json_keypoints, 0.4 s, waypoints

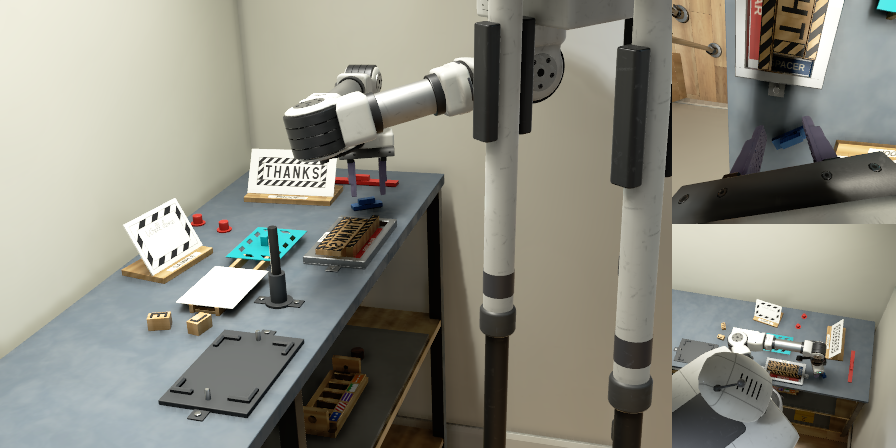R 601 87 57, -1 0 -100, 49 87 0, 48. Base. Camera -885 1020 681, 81 -46 -37, -52 -85 -6
{"arm": {"points": [602.1, 87.3, 177.2, 584.8, 57.9, 57.2, 617.9, 117.0, 57.1]}, "base": [0.0, 0.0, 0.000]}

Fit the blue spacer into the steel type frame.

{"arm": {"points": [641.8, 67.8, 165.6, 631.1, 36.0, 45.4, 650.9, 100.9, 45.7]}, "base": [-0.2, 0.0, 0.000]}
